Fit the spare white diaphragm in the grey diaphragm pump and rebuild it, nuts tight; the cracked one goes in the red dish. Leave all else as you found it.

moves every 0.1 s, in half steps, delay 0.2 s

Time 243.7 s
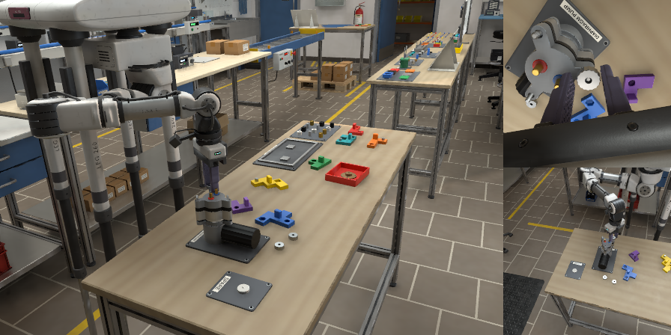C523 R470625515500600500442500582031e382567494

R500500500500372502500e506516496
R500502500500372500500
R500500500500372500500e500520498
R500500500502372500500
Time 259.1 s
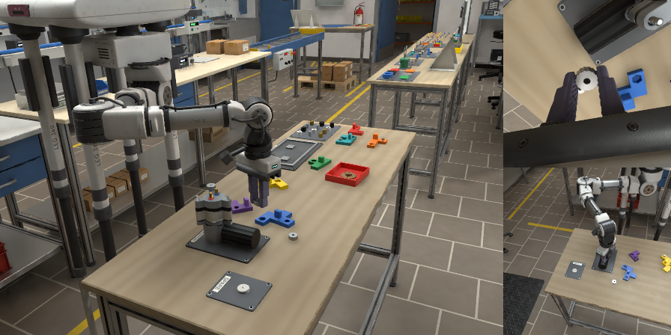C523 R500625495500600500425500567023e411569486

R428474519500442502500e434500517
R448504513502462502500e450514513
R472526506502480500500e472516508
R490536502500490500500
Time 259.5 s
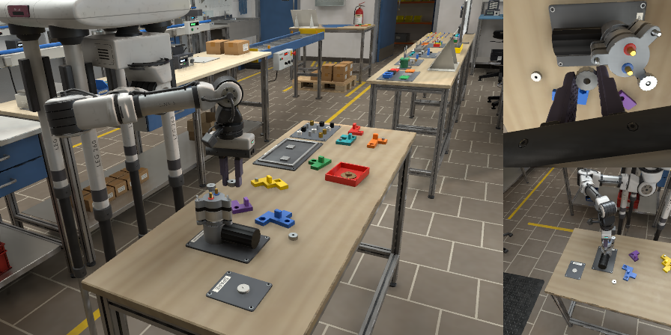C523 R484616499500600499403500524023e396565489

R498526500
hold
hold
hold
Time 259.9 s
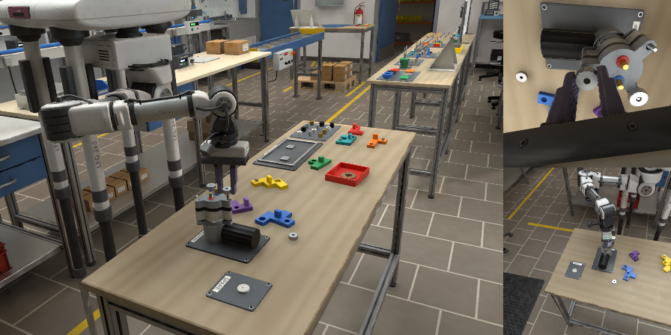C523 R482621500500600500401500517023e392569490

hold
R502502502
R500504502
R500508502
R500510500
R500510500
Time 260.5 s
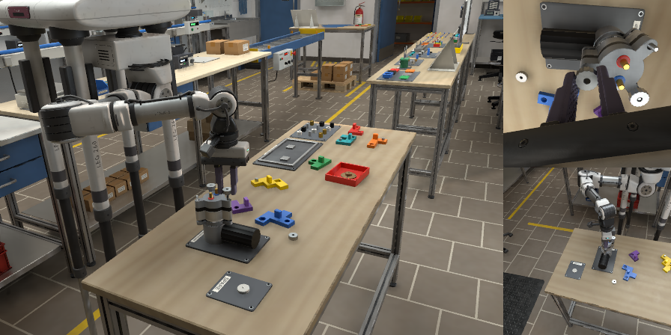C523 R482621500500600500402500517023e392569490

R500510500
R500512500
R500512500
R500512500
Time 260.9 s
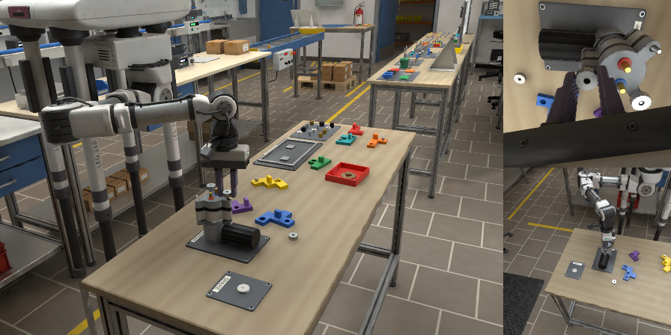C523 R482624500500600500402500517023e392570490

R500516500
R500500500
hold
hold
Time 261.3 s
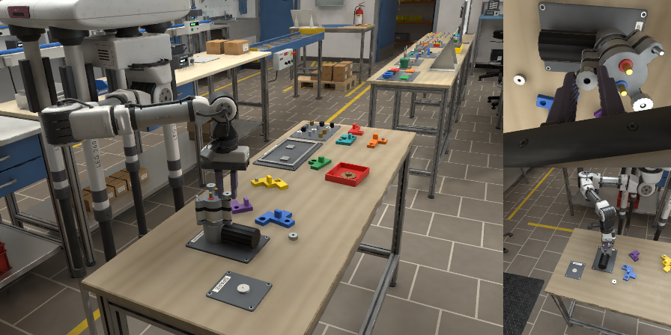C523 R482624500501600499402501517023e392571490

hold
hold
hold
R500500500502550500507
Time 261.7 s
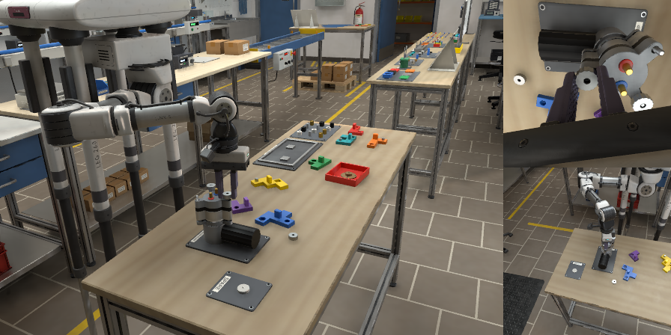C523 R482624500500600500402500517023e392571490

R500500500502600500500e502486502
R500500500500626502500
R500500500500628502500
R500500500500628500500e500480502
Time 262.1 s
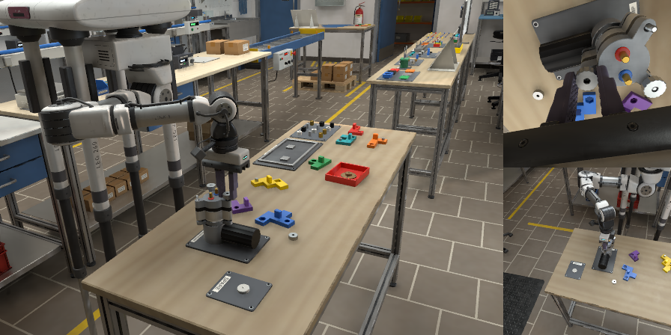C523 R482624500500600500418500558023e392570490

R500500500500628500500
R500500500500628500500
R502500500500628500500e500482502
R502500500498628500500
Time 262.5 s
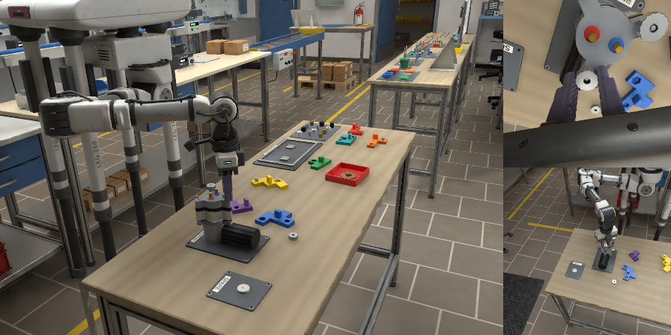C523 R482624500500600501494499600023e392566490

R502500500498628500500e500472504
R500500500498628500500
R500500500498628500500e500474504
R500500500498628500500
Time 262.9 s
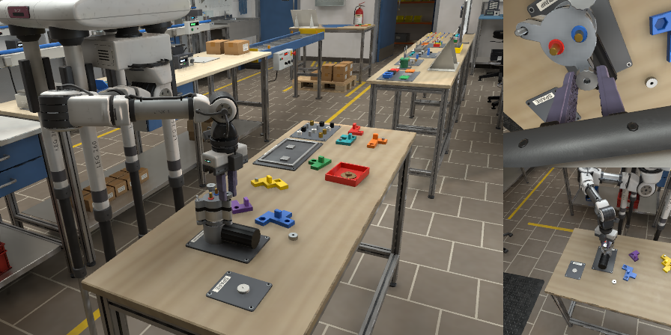C523 R482624499501600500574499567023e392562491

R502500500498628500500e504472504
R502500500498628500500
R502500500498628500500e504468506
R500500500498628500500
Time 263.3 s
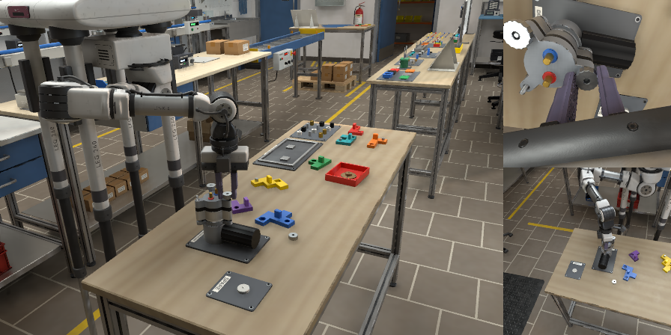C523 R482625499500600500599500484023e392558492

R500500500498620500510e504466508
R502500500498580500508
hold
R502500500
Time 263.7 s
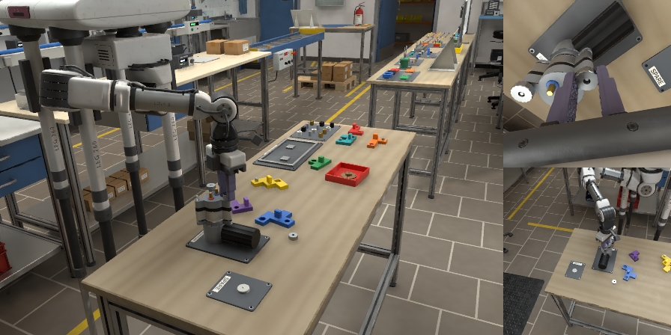C523 R482625499499600500553500415023e393552493

hold
hold
R500500500500492500500
R500500500500450500500
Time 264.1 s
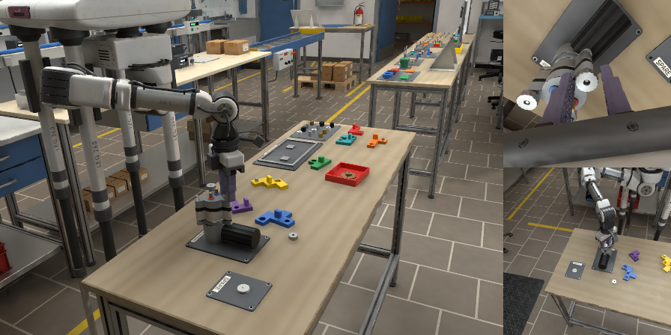C523 R482625500499600499547500412031e393550493

R500500500500404500500
R500500500502378500500e492528494
R500500500502372500500
R500502500502372500500e496524496
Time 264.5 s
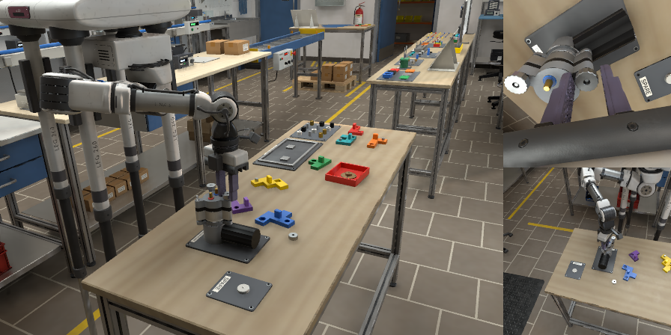C523 R482625500500600499580499440031e393553493

R500502500502372500500
R500500500500372500500
R500500500500372500500e498524496
R500500502500372500500
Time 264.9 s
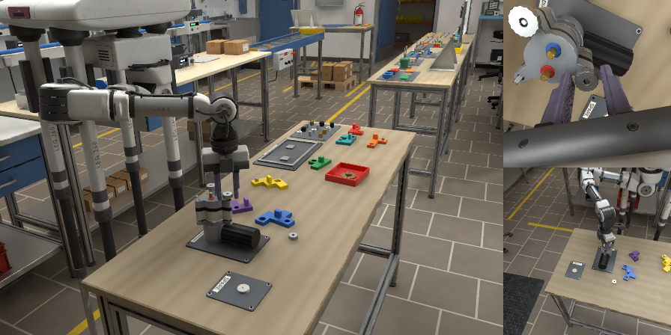C523 R482625500501600500597499526031e392559492

R500500500502372500500e502516498
R500500500502372500500
R500500500500372502500
R500500500500372500500e504520496
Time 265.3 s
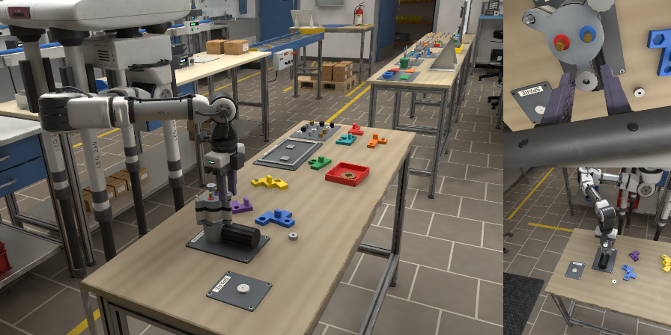C523 R482625500501600501540499592031e391564491

R500500500500372500500
R500500500502372500500e504512498
R500502502500372500500
R500500500500372500500
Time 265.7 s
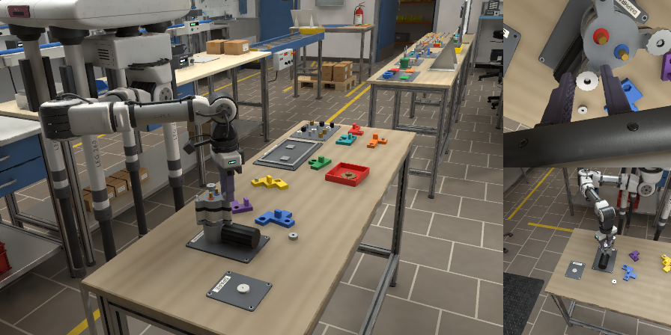C523 R482625500501600501453500588031e391568490

R500500500500372500500e502516498
R500500500502372502500
R500500500502372502500e504504498
R500500500502372500500
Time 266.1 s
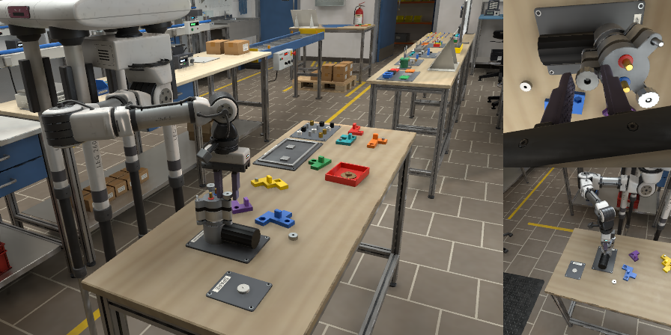C523 R482625500500600500402500519031e392572490

R498500498500372500500
R500500500500372500500e500514498
R500500500500380500489
R500500500502422500500
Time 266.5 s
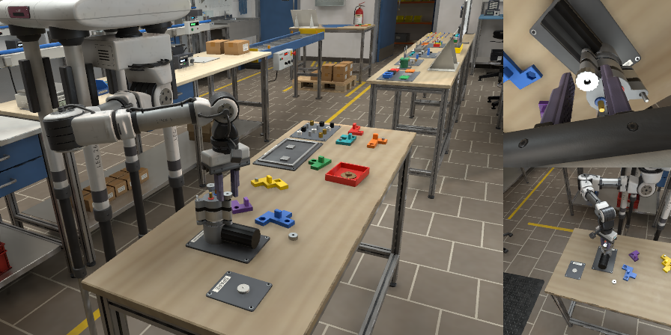C523 R482625500499600500424499435031e393574490

R500502500502468500500
hold
R500500500
hold
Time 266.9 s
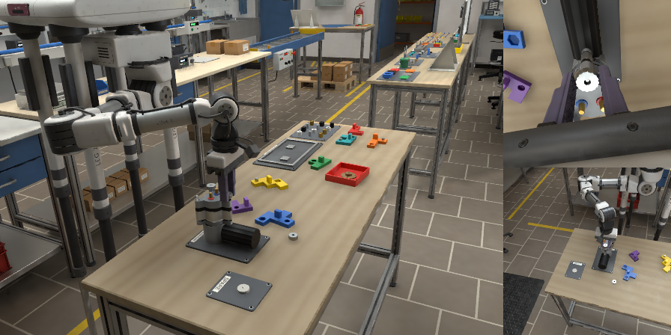C523 R482625500499600500461500408024e393576490

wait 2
R500500500498550500500
R500500500498600500500e500492498
R500500500498626500500
R500500500498628500500e498492500
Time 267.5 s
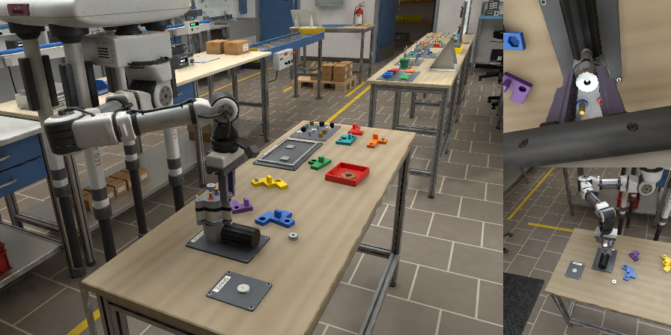C523 R482625500499600500451500413024e393576489

R500500500498628500500
R500500502498628500500e498490500
R500500502500628500500
R500500502500628500500
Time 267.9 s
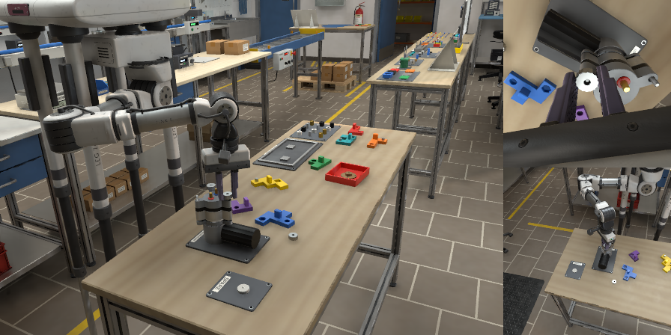C523 R482625500499600500402499483024e392575490

R500500502500628500500
R502500500498628500500e498478502
R502500500498628500500
R500500500498628500500e496476502
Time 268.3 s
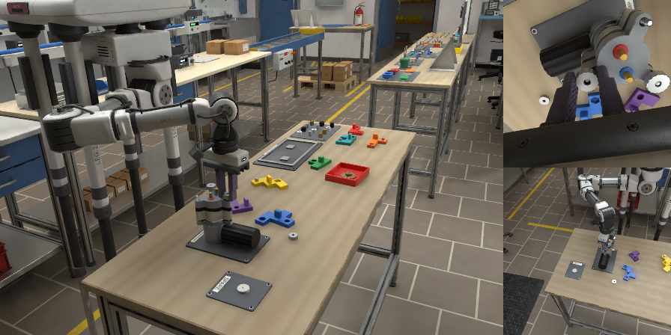C523 R482625500500600501425499566024e392574490

R502500500498628498500
R500500500498628498500e498482502
R500500500500628500500
R500500500500628500500e500482502
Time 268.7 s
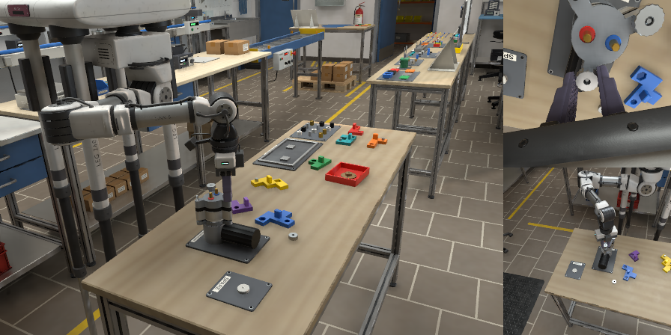C523 R482625500500600500505500600023e392570490

R500500500500628500500
R500500500498628500500
R500500500498630500500e502486500
R500500500498630500500e502476502
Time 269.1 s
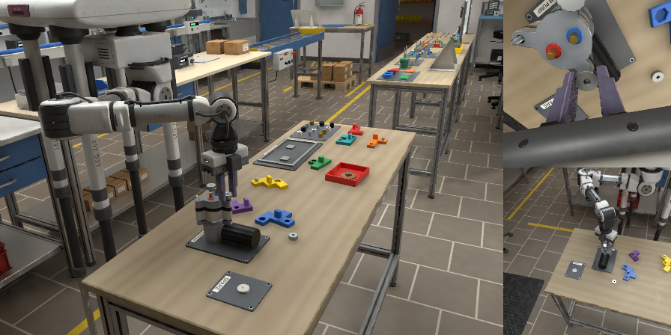C523 R482625500501600500581499558023e391567490

R500500500498628500500
R502500500498628500500
R502500500498628498500e502482502
R502500500498620498510
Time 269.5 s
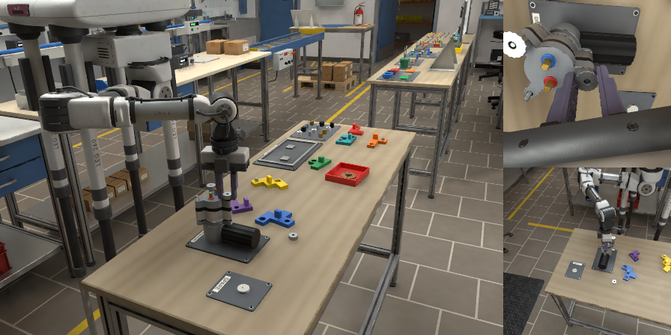C523 R482625499500600499596500472023e392563491

R502500500498578498508
R502500500500532500500
R500500500500506500500
R498500500500492500500
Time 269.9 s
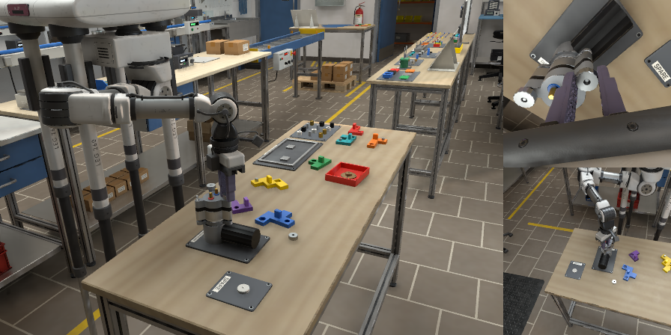C523 R482625500500600499549500413031e392561491

R500500500500450500500e498500500
R500500500500404500500
R500500500502378500500
R500500500502372500500e496520498
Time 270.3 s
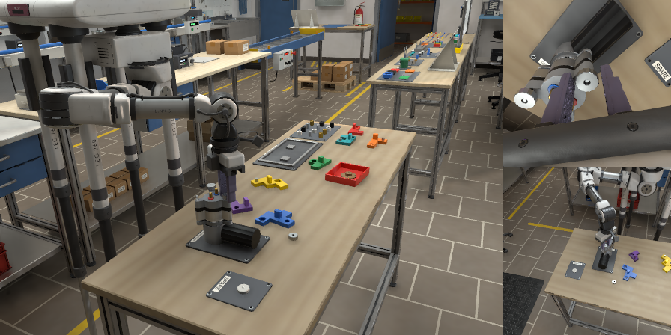C523 R482625500500600499558500418031e392561491

R500500500500372500500
R500500500500372500500
R500500500502372500500e500514500
R500500500502372502500
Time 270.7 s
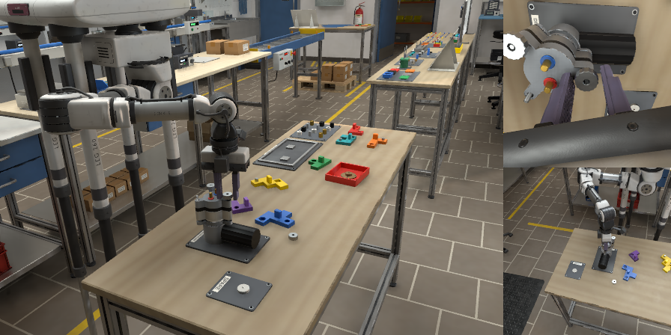C523 R482625500501600499600499492031e391564490

R500500500500372502500
R500500500500372500500e500516498
R500500500502372500500
R500500500502372500500e502506500
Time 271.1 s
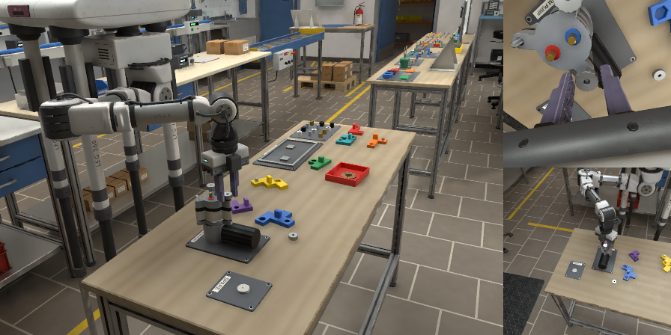C523 R482625500501600500568500573031e392568490

R500500500502372500500
R500500500500372500500e502510498
R500498500500372500500
R500500502500372500500
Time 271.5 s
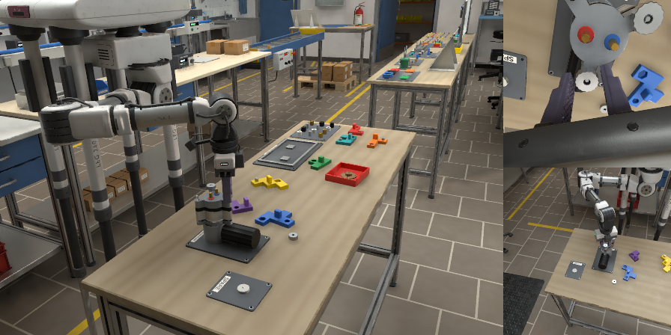C523 R482625500500600501486499599031e392571490

R500504500502372500500
R500500500502372500500
R498500500500372500500e504500498
R500500500500372500500
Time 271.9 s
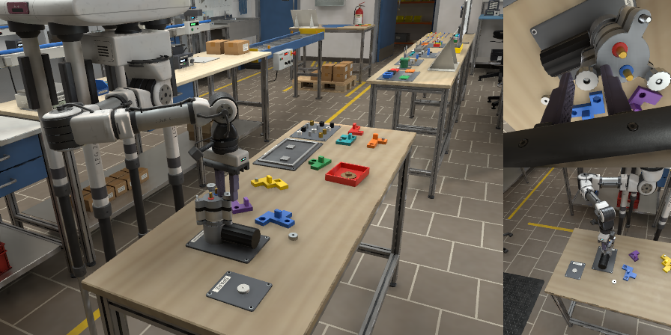C523 R482625500500600501408500540031e392575490

R500500500500372500500e502498498
R500500500502372500500
R500500500500372500500
R500500498500380500489e502506500
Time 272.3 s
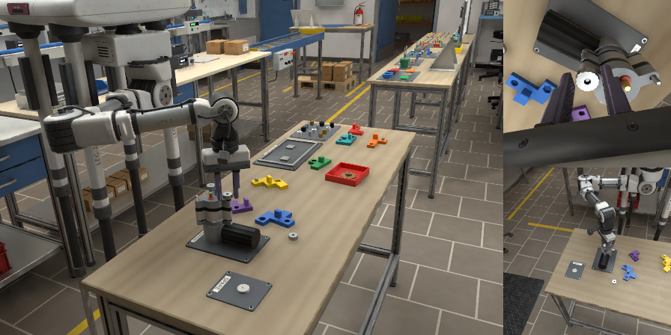C523 R482625500499600500407500464031e393575490

R500500500500420500500
hold
hold
hold
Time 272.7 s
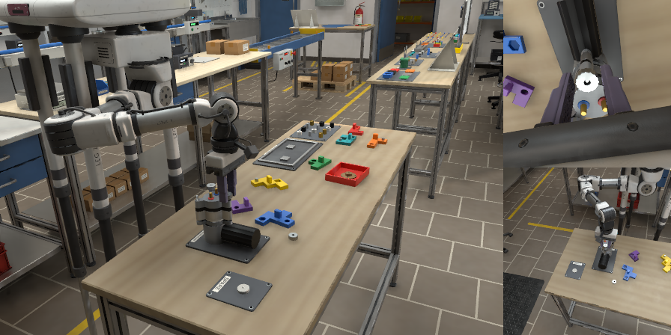C523 R482625500499600499461499408025e393576490

hold
R500500500500550500500
R500500500500600500500e500490498
R500500500500626500500
R500500500498626500500
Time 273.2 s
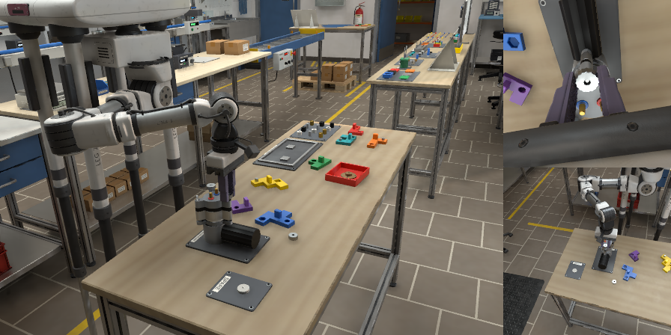C523 R482625500499600500451499413024e393576490

R500500502498628500500e498494500
R500500502498628500500
R500500502500628500500e500488502
R500500502500628500500
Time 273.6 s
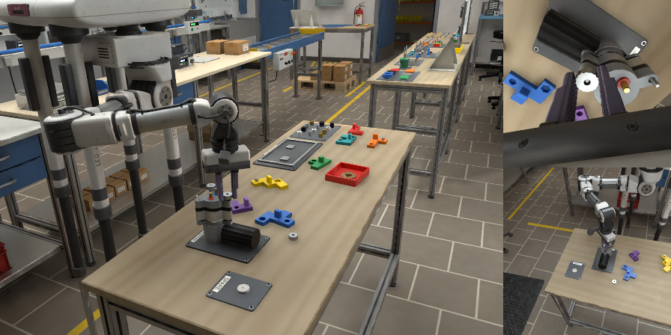C523 R482625500499600500402500482024e392575490

R500500502500628500500e498484502
R502500502498628500500
R502500500498628500500
R502500500498628500500e498488500
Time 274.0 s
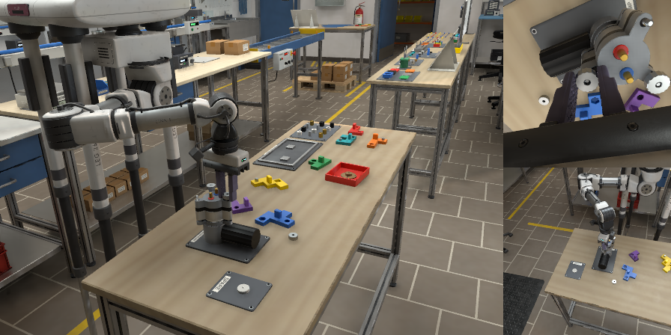C523 R482625500500600501425499566024e392572490

R502500500498628498500
R502500500498628498500e496484502
R502500500498628498500
R502500500498628500500e502486500
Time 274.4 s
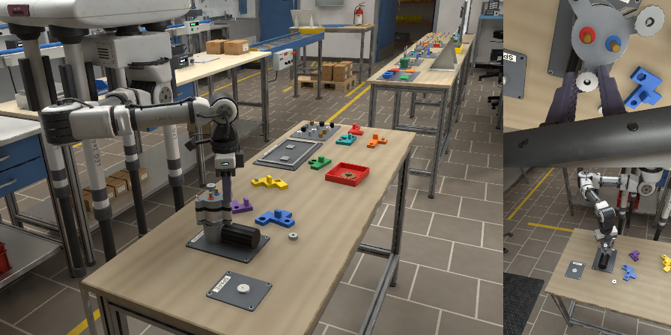C523 R482625500500600500505500600024e392570490

R502500500500628500500
R502500500498628500500e500484500
R502500500498628500500e500482500
R502500500498628498500e500480502
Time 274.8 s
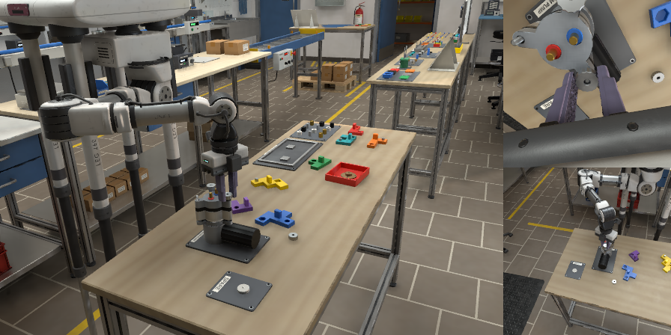C523 R482625500500600500581500559024e391568490

R502500500498628498500
R500500500498628500500e502482502
R500500500498628500500
R500500500498620498510e502476504
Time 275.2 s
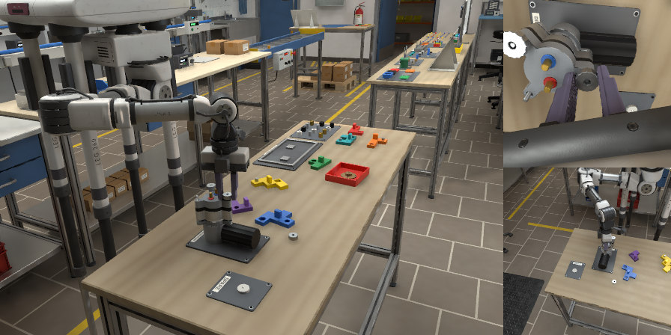C523 R482625500500600499596500473024e392564490

R500500500498580498507
hold
R500500500500506500500
hold
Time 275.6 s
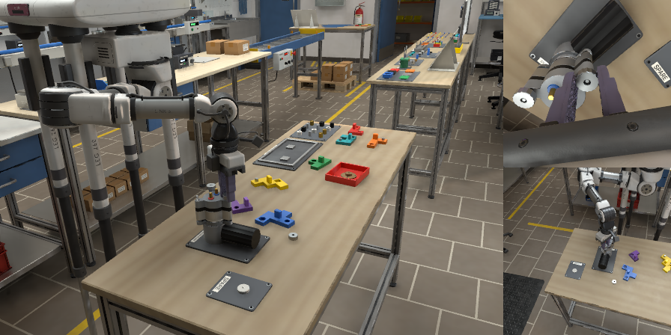C523 R482625500500600499550499413024e392560491

hold
R500500500500490500500
R500500500500450500500
R500500500502404500500
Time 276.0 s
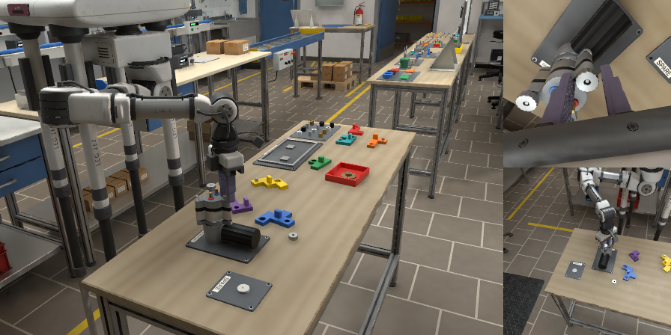C523 R482625500500600499547499412031e392560491

R502500500502378500500e498516498
R500500500500372500500
R500500500500372500500
R500500500500372500500e500514500
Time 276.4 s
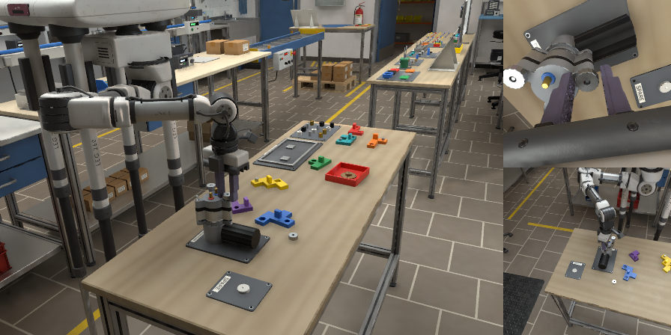C523 R482625500500600500587500450031e392563491

R502500500502372500500
R500500500502372502500
R500500500502372502500e504514496
R500500500500372500500
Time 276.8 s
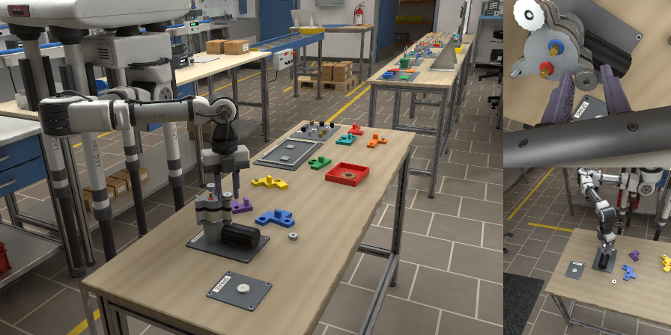C523 R482625500501600500593499537031e391567490

R500500500500372500500
R498502500500372500500e500514500
R500500500502372500500
R500500500502372500500e502506500
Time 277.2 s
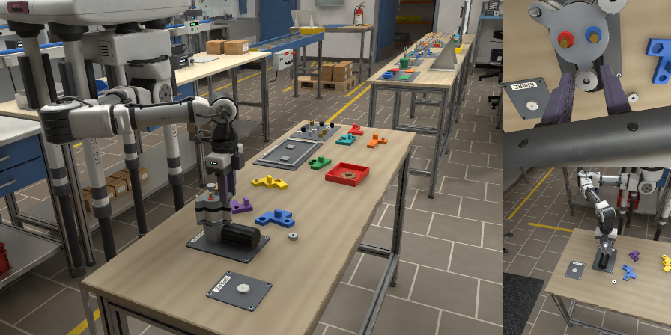C523 R482625500501600500529500596031e392570490

R500500500502372500500
R500500500500372500500e504510498
R500498500500372500500
R500500500500372500500e504506498
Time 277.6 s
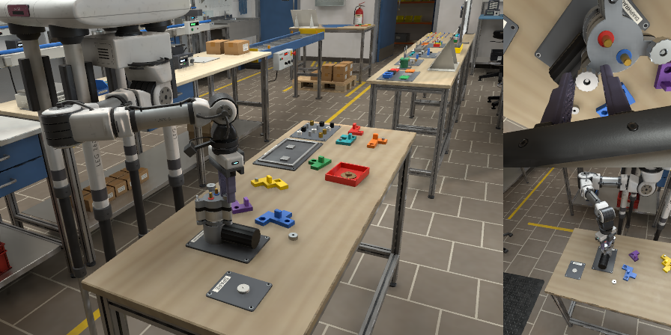C523 R482625500500600501443499582031e392572490

R498502500500372500500
R500500498500372500500e502504498
R500500500502372500500
R500500500502372502500e504502498
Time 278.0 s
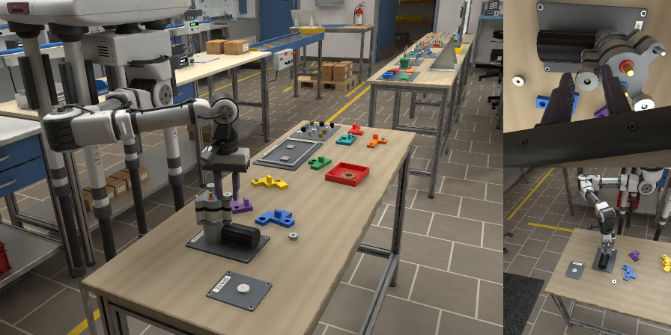C523 R482625500500600501400500507031e392574490

R500500500500372500500
R500500500500380500489
R500500500500422500500e500504500
R500500500500468500500
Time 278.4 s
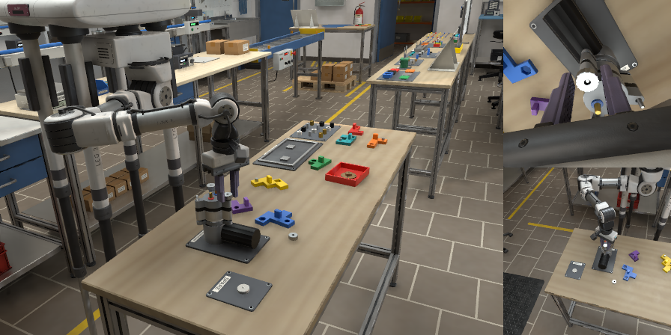C523 R482625500499600500432499426031e393575489

R500500500
hold
hold
hold
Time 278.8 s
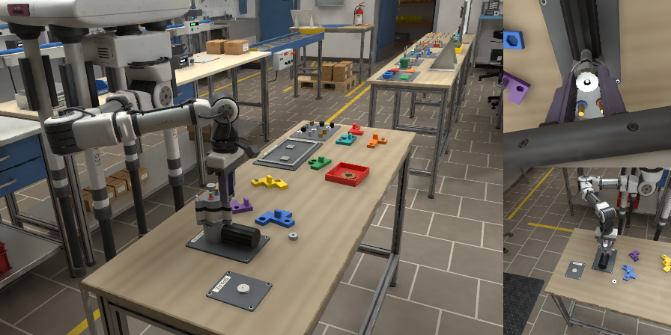C523 R482625500499600499462499408024e393576490

hold
R500500500500550500500
R500500500500600500500e500492498
R500500500500626500500
R500500502500626500500e498490500
R500500502498628500500
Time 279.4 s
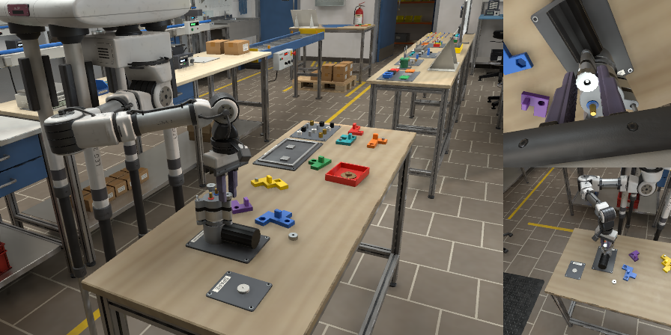C523 R482625500499600500426499433024e393576489

R500500502498628500500e498492500
R500500502498628500500
R500500502498628500500
R500500502498628500500
